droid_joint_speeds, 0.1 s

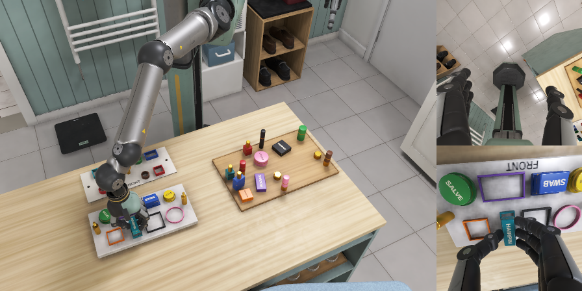R joints 42 112 -113 48 -29 58 21, -15 -881 60, 10 2 -99, 81 58 9, 17, tips 0 -18 144, 23 17 146, 0 17 146, -23 17 146. L joints 143 10 -118 97 -67 49 -96, 484 29 315, 0 0 -100, 0 -100 0, 126, tips 0 76 145, 23 -74 147, 0 -74 147, -23 -74 147. Torso joints 725. Base. Camera 378 -1433 1122, -15 65 -75, 97 23 0

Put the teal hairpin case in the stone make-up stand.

[0.19, -0.06, -0.22, -0.18, 0.08, 0.21, 0.01, 0.98, 0.000, 0.000, 0.000, 0.000, 0.000, 0.000, 0.000, 0.000, 0.000, 0.000, 0.000, 0.000, 0.00, 0.00, 0.00, 0.00, 0.00, 0.00, 0.00, 0.00, 0.000, 0.000, 0.000, 0.000, 0.000, 0.000, 0.000, 0.000, 0.000, 0.000, 0.000, 0.000, 0.001, 0.000, 0.000, 0.00]
